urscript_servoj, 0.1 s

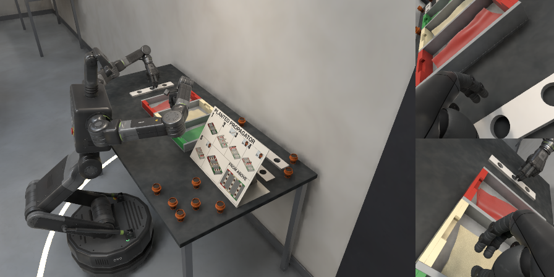R joints 107 22 -85 87 119 -68 -39, 479 34 142, 0 0 -100, -19 98 0, 16, tips 15 31 124, 24 62 125, 6 62 125, -10 40 66, -21 39 60. L joints 78 65 -48 43 105 -106 -97, 470 562 48, 0 -1 -100, -20 98 -1, 76, tips 15 -2 124, 23 -92 125, 6 -93 125, -10 -40 67, -21 -39 60. Torso joints 180. Base. Camera 23 -1590 1157, 30 75 -59, 93 -37 1
servoj([1.8701, 0.3926, -1.4838, 1.5120, 2.0715, -1.1902, -0.6791]) # right
rq_move(211) # right
set_thumb([0.015, 0.031, 0.124]) # right
set_index([0.024, 0.062, 0.125]) # right
set_middle([0.006, 0.062, 0.125]) # right
set_ring([-0.010, 0.040, 0.066]) # right
set_little([-0.021, 0.039, 0.060]) # right
servoj([1.3665, 1.1420, -0.8452, 0.7591, 1.8361, -1.8460, -1.6940]) # left
rq_move(54) # left
set_thumb([0.015, -0.002, 0.124]) # left
set_index([0.023, -0.092, 0.125]) # left
set_middle([0.006, -0.093, 0.125]) # left
set_ring([-0.010, -0.040, 0.067]) # left
set_little([-0.021, -0.039, 0.060]) # left
set_torso([0.180])
set_base([0.000, 0.000, 0.0000])

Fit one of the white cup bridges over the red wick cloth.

set_thumb([0.015, 0.031, 0.125]) # right
set_middle([0.006, 0.063, 0.125]) # right
servoj([1.3620, 1.1406, -0.8453, 0.7545, 1.8354, -1.8430, -1.6998]) # left
rq_move(64) # left
set_thumb([0.015, -0.008, 0.125]) # left
set_index([0.023, -0.089, 0.126]) # left
set_middle([0.006, -0.090, 0.125]) # left
set_ring([-0.010, -0.040, 0.066]) # left
set_base([0.000, 0.000, -0.0002])
